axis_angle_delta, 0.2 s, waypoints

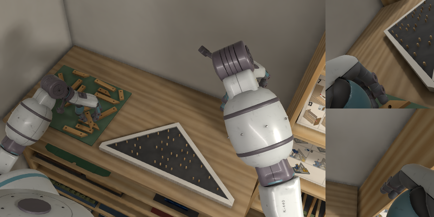R 716 60 569, 0 0 -100, 100 0 0, 119, tips 21 -14 152, 30 130 154, 6 130 155. L 454 614 90, -1 1 -100, -95 31 2, 18, tips 22 -37 153, 34 -76 154, 10 -75 155. Base. Camera 54 -342 1391, 41 48 -78, 78 -62 3

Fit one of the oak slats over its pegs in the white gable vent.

right position: 0.0 0.0 0.0; rotation: -0.87 0.35 -0.34 0.2
left position: 2.8 -5.9 -0.3; rotation: -0.03 -0.09 1.00 5.5; gripper: 0.4; thumb: 0.0 -0.4 -0.1; index: 0.0 0.2 0.0; middle: 0.0 0.2 -0.1
base: 0.0 0.0 0.0
